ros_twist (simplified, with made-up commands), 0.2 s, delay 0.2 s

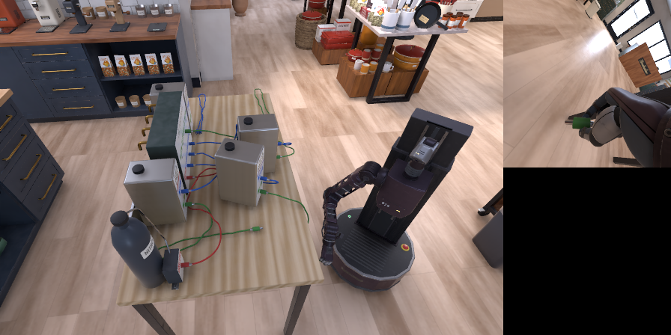R 415 -152 414, 14 -16 -98, 76 65 0, 3, tips 8 28 103, 14 50 105, 6 38 53, -9 35 48, -18 35 43. Base. Camera 1184 -33 1830, -55 -44 -71, -63 78 0

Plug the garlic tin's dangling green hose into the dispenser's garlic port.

twist: {linear: {x: -0.002, y: 0.000, z: 0.094}, angular: {x: 0.00, y: 0.00, z: 0.00}}
gripper: {position: 0.000}
thumb: {thumb_x: 0.000, thumb_y: 0.000, thumb_z: 0.000}
index: {index_x: 0.000, index_y: 0.000, index_z: 0.000}
middle: {middle_x: 0.000, middle_y: 0.000, middle_z: 0.000}
ring: {ring_x: 0.000, ring_y: 0.000, ring_z: 0.000}
little: {little_x: 0.000, little_y: 0.000, little_z: 0.000}
cmd_vel: {linear: {x: 0.000, y: 0.000}, angular: {z: 0.00}}
